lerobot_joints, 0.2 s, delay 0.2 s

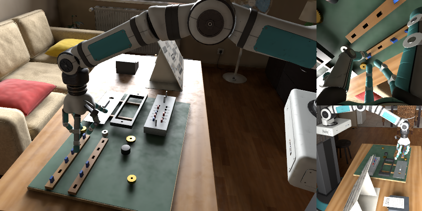R joints -8 70 49 0 62 -2, 773 105 60, -1 0 -100, 98 19 -1, 25, tips 0 -21 146, 113 -36 129, 12 17 146, -12 17 146, -112 -37 130. Torso joints 738. Base. Camera 300 638 591, 30 -79 -53, -92 -38 5
{"j1.pos": -8.3, "j2.pos": 69.7, "j3.pos": 48.5, "j4.pos": 0.1, "j5.pos": 61.9, "j6.pos": -2.5, "grip.pos": 16, "thumb_x.pos": 0.0, "thumb_y.pos": -20.9, "thumb_z.pos": 146.4, "index_x.pos": 112.6, "index_y.pos": -36.4, "index_z.pos": 129.2, "middle_x.pos": 12.1, "middle_y.pos": 16.7, "middle_z.pos": 146.4, "ring_x.pos": -12.3, "ring_y.pos": 16.7, "ring_z.pos": 146.3, "little_x.pos": -111.8, "little_y.pos": -36.6, "little_z.pos": 130.1, "t1.pos": 738.4, "forward.pos": 0.0, "left.pos": 0.0, "turn_left.pos": 0.0}

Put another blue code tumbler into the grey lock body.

{"j1.pos": -8.3, "j2.pos": 71.8, "j3.pos": 47.2, "j4.pos": 0.1, "j5.pos": 61.1, "j6.pos": -2.4, "grip.pos": 10, "thumb_x.pos": 0.0, "thumb_y.pos": -15.9, "thumb_z.pos": 146.4, "index_x.pos": 112.7, "index_y.pos": -36.4, "index_z.pos": 129.1, "middle_x.pos": 9.1, "middle_y.pos": 12.7, "middle_z.pos": 146.4, "ring_x.pos": -9.3, "ring_y.pos": 13.7, "ring_z.pos": 146.3, "little_x.pos": -113.3, "little_y.pos": -36.7, "little_z.pos": 128.5, "t1.pos": 738.4, "forward.pos": 0.0, "left.pos": 0.0, "turn_left.pos": 0.0}
